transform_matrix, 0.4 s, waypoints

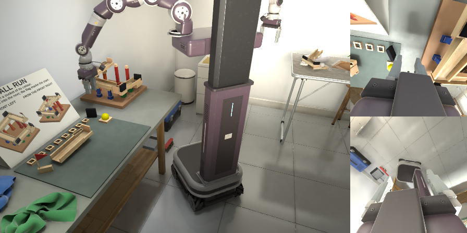R 88 -434 307, 0 0 -100, -93 -36 0, 94. L 148 668 135, 0 0 -100, 71 -71 0, 36. Base. Camera -1123 713 690, 79 -33 -52, -39 -92 0
right matrix: 0.355 -0.935 -0.003 0.088 -0.935 -0.355 0.000 -0.434 -0.001 0.003 -1.000 0.307; gripper: 0.094
left matrix: 0.706 0.708 0.000 0.148 0.708 -0.706 0.003 0.668 0.002 -0.002 -1.000 0.135; gripper: 0.036
base: 0.000 0.000 0.000

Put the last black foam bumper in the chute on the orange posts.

right matrix: 0.355 -0.935 -0.004 0.087 -0.935 -0.355 0.000 -0.434 -0.001 0.004 -1.000 0.307
left matrix: 0.325 0.946 -0.010 0.080 0.946 -0.325 0.006 0.692 0.003 -0.011 -1.000 0.085
